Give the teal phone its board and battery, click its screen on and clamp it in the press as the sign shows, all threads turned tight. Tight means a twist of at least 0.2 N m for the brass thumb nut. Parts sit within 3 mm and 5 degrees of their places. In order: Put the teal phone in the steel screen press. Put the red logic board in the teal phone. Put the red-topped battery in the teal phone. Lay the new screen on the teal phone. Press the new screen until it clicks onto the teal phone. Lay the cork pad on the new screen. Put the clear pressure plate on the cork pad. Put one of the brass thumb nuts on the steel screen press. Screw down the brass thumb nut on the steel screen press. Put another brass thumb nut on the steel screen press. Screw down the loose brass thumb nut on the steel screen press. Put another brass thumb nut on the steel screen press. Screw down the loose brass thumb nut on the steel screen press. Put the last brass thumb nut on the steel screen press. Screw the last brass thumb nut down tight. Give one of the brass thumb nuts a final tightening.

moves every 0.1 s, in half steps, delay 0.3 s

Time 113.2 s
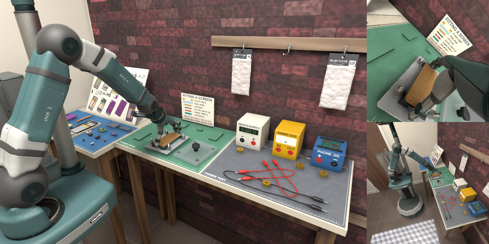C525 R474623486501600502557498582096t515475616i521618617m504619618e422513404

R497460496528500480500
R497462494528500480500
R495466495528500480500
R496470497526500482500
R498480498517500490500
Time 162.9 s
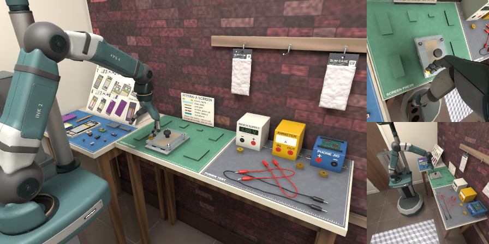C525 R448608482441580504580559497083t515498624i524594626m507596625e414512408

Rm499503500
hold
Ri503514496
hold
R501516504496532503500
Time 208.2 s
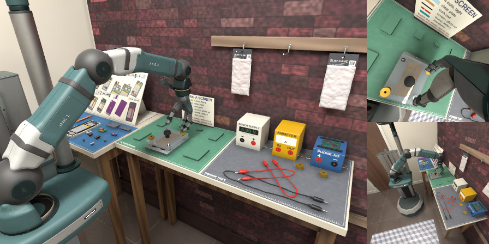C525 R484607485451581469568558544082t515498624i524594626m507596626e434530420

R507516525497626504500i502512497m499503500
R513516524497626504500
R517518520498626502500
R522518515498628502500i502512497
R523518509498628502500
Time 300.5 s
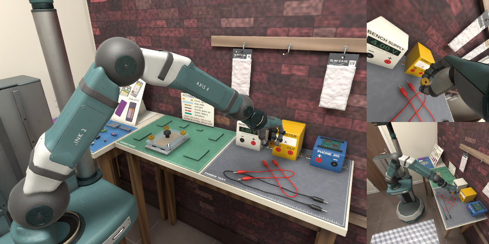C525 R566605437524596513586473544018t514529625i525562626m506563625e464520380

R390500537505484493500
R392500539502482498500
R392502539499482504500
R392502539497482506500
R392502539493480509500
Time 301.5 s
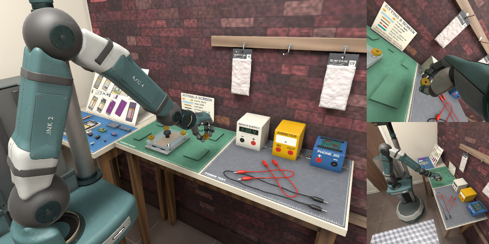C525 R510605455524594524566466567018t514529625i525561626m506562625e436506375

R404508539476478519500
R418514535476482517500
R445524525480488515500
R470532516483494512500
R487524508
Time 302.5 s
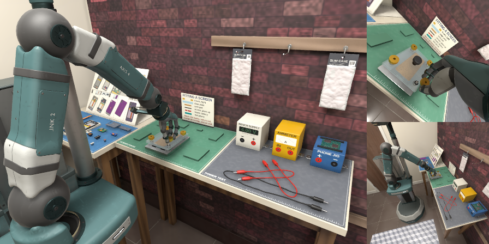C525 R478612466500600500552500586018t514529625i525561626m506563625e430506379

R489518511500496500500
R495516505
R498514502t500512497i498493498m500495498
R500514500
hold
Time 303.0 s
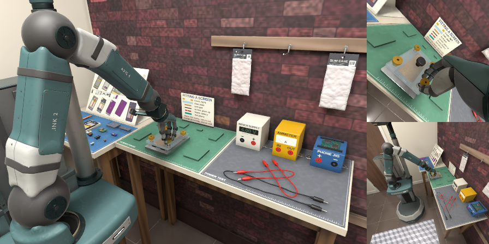C525 R476615468500600500550500587018t514529625i525562626m506563625e431507382

hold
R500500500
hold
Rt502509498i499495499m500497499
Rt501503500i500498500m500499500
Rt500499500i500501500m500501500
Rt500497500i500503500m500503500
Rt500495500i500505500m500505500
Rt501493499i500510499m500508499
Rt502496500i500507500m500505500
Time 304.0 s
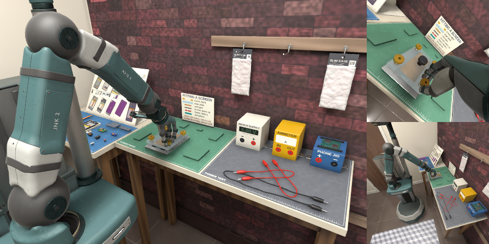C525 R476617468500600500550500587021t513527625i524562626m506564626e432507383

Rt502499500i500504500
R500500500t501501500
hold
R500498500t501500500i500501500m500501500
R500486500t500499500
R500474500
R500470498
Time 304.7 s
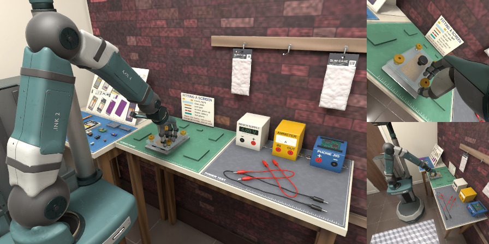C525 R476617468500600500550500587034t515522624i524571626m506571625e432508383

R498472500496494497500t500495500i499505500m500505500
R494470499476464487500t500483500i499517500m500517500
R490466497454430476500t500477500i500522500m500523500
R490470497446410473500
R492478497446404477500i500508499
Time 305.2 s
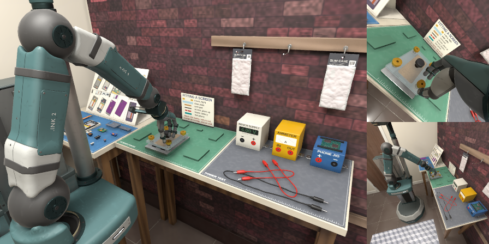C525 R476611468502600497546502589041t515519625i524576626m506575626e430506380

R496484497451402480500
R498484498454400486500
R500484500457400492500
R504484501459400497500
R508486503462398503500
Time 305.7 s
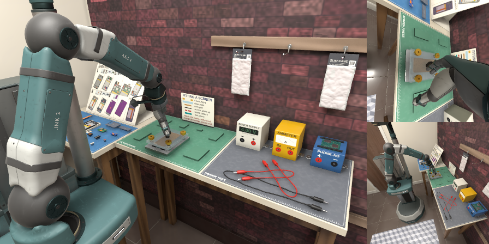C525 R476604466535589471480537591083t515498624i524596625m506596626e431508385

R509488505467398506500
R506494503478398505500
R504500499492400501500
R500504498498400500500
R500506498500400500500
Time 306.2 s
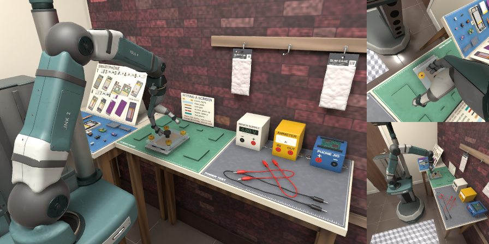C525 R478600468560580490422561516083t515497624i524596625m506596626e434514395

R500506500500402500500
R502506498500410500500
R500504500500442500500
hold
hold
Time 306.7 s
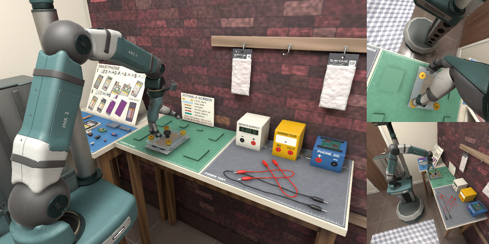C525 R478601469549580535435560453083t515497624i524596625m506596626e433511392

hold
R519506520500502500500
R533514536
R528522529500502500500
R510520511
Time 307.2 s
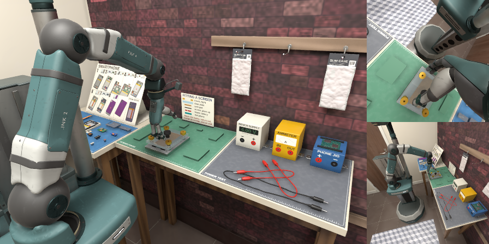C525 R477602470538580546449560438083t515497624i524596625m506596626e433511391

R500522500
R500526498500508500500
R507518491500550500500
R514516484502596500500
R515514480502620498500i501505500
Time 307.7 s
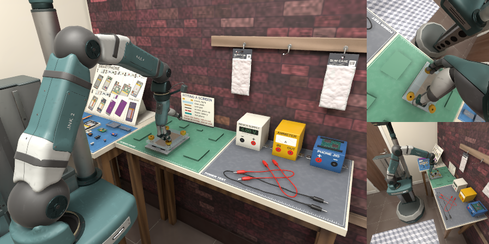C525 R482606475539580546449560439083t515497624i524596625m506596626e437515397

R513512474502624498500i501507499m501503500
R506512473502624500500m501504500
R500514472502626500500i501508499
R494514473500626500500i502509499m501504500
R488514473500624500500i502510499
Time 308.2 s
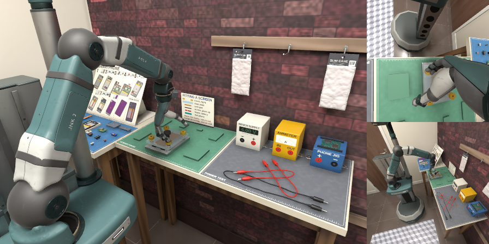C525 R484607469560580505420560492080t515497624i523591626m506594625e438516398

R483514478500624500500i502511498
R477514481500626500500m501504501
R474514487498626502500i502512498
R473514492498626502500i502512498
R474514499496624503500i502513497
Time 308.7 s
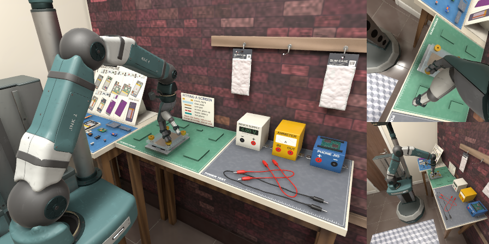C525 R480607461532580449459560569082t515497624i523592626m506596625e439516397

R473514506496624503500
R475516511497624504500i502513497
R478514517496626503500i502514497
R483514522497626504500
R489514524497626504500i502514497
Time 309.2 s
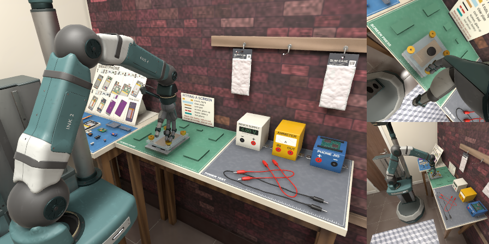C525 R472607461468581451544558568082t515497624i524593626m507596625e438514394

R495516525497624504500
R501516526497624504500i502515496m500504501
R507516525496624503500
R511516525496626503500
R517516520498626502500i502515496
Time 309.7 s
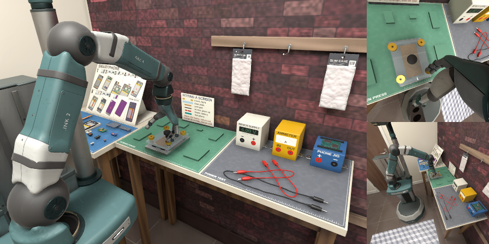C525 R468607469441580509580560491082t515497624i524594626m507596625e436512392

R522516513498626502500i502515496
R525516507498626500500m499504500
R525514503500616500500
R514502500500576500500i502516496
R504490499500522500500
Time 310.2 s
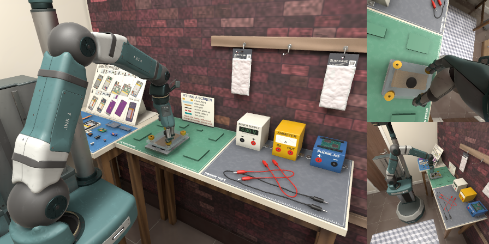C525 R474607476487580559518560422083t515497624i524595625m507595626e436514395

R490490499500458500500
R479494497502406500500i500508498m500498500
R473498496502382500500i499494502m500497500
R474500489502376500500i498487504
R478500485500376500500i499488503m500498500
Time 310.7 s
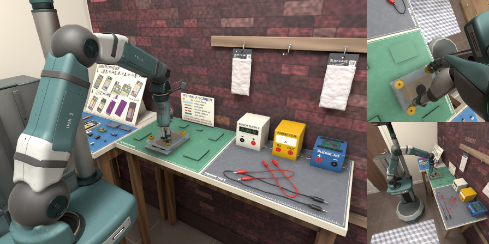C525 R477606477505580559493560420092t515497624i526609622m506600626e436514395

R481498478500376500500
R485500476500376500500
R490500473500376500500i500499500
R498500472500376500500
R504500473500376500500
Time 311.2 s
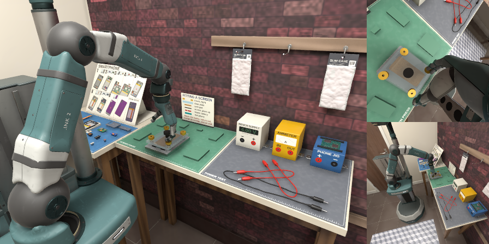C525 R468605472446580527572560465084t515497624i524597625m506596626e436512392

R511500474500376500500
R515500476500376500500
R520500481500376500500
R520500485500384500500
R515500492500424500500
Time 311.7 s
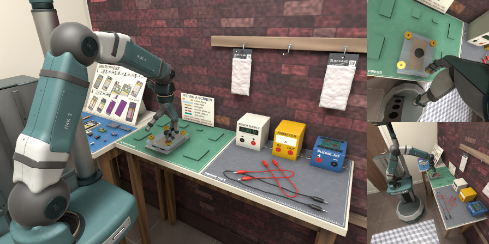C525 R469605463449580469568560542084t515497624i524596625m506596626e437513393

hold
hold
hold
R510500499500450500500
R522500499500400500500
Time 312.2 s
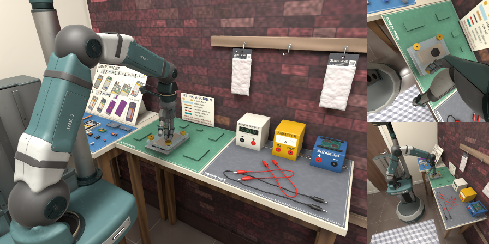C525 R474605459486580442519560578084t515497624i524596625m506596626e438514394

R527502504500378500500
R526500511500378500500
R522500515500376500500
R519500520500376500500
R515500524500376500500
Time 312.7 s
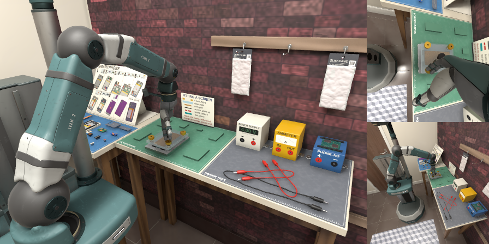C525 R479605459519580443475560576084t515497624i524596625m506596626e439515396

R509500525500376500500
R501500526500376500500
R496500527500376500500
R491500525500376500500
R487502522500384500500
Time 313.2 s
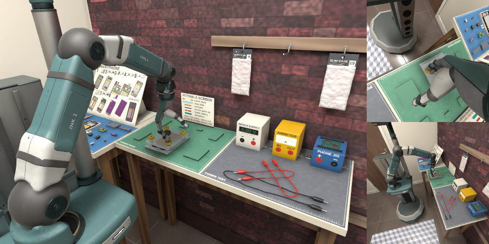C525 R485605467560580492421560511084t515497624i524596625m506596626e438516398

R490512513500426500500
R497524504500480500500
R505520493500544500500
R514516484500594500500
R515514480502620500500m501502500
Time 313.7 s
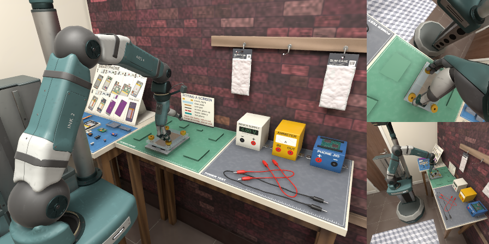C525 R482606475540580545447560440084t515497624i524596625m506596626e437515397

R513512476502626498500i500506500m501503500
R506512473502628498500i500507499
R500514472502628500500i500508499m501504500
R494514473502626500500i501509499
R490514473500626500500
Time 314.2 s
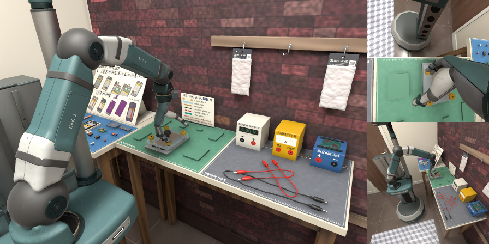C525 R484607469560580505420560492080t515497624i523591626m506594625e438516399

R485514478500626500500i501510498
R480514483498626500500i501511498m501503501
R476516487498626502500
R473516494498628502500i501511498
R474516499498628502500i501512497
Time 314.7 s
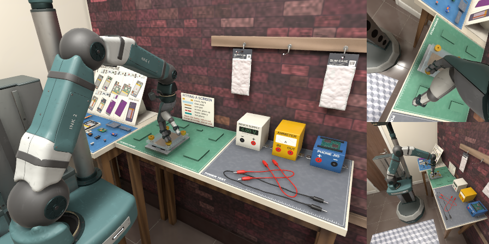C525 R480607461532580449459560569082t515497624i523592626m506596625e439516397

R474514505496626503500i501513497
R477514511497626504500
R480514515497626504500i501513497
R485514520497626504500i501514497
R489514524497626504500
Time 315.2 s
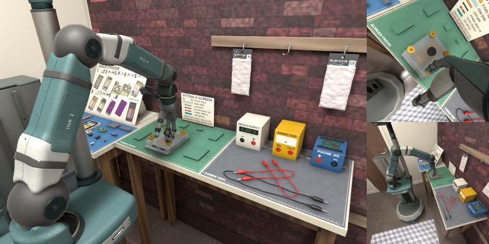C525 R471607462463581455551558563082t515497624i524593626m507596625e438514393

R496516527497628504500i501514497
R501516526497628504500m500503501
R507516525497626504500
R513516522496626503500i501514496
R518518518496626503500i501514496
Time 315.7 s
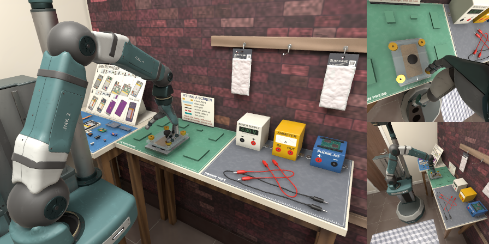C525 R468607470442580515578560483083t515497624i524594626m507596625e436512392

R522518513498626502500
R523516507498628500500
R523514503500620500500i501515496
R516502502500578500500
R504490499500524500500m499503500
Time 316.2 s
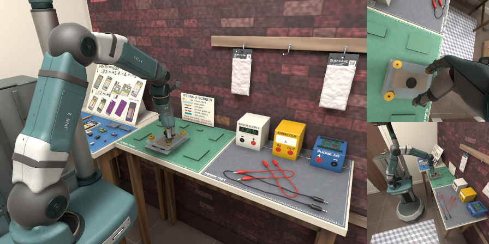C525 R473607476480580557527560425083t515497624i524595625m507596626e436513394

R490490499500458500500
R478494499502408500500i500506499m500499500
R475498495502382500500i499492503m500498500
R474500489500376500500i499488504
R478500483500376500500i499489503
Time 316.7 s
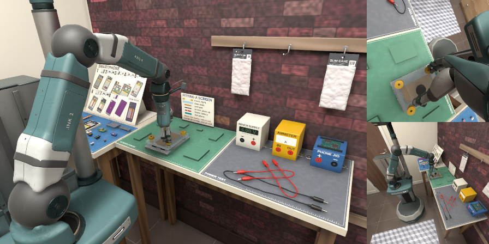C525 R476606477499580560500560420091t515497624i525609622m506598626e435513394

R481500480500384500500
R488500487500426500500
R495500495500472500500
hold
hold
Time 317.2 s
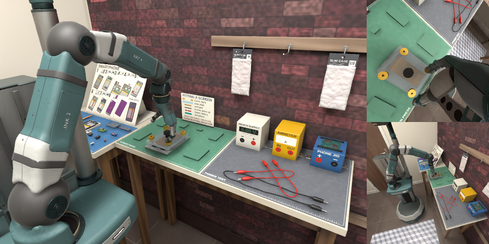C525 R469606473450580533567560456084t515497624i524597626m506597626e435512392

R498500488500450500500
R495500478500400500500
R499500474500378500500
R503500473500376500500
R511500474500376500500
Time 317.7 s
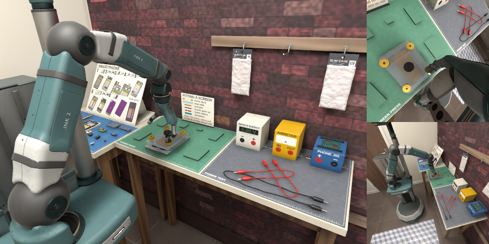C525 R468606471443580520575560474084t515497624i524596626m506597626e436512392

R517500476500376500500
R522500481500376500500
R522500485500376500500
R525500491500376500500
R528500496500376500500
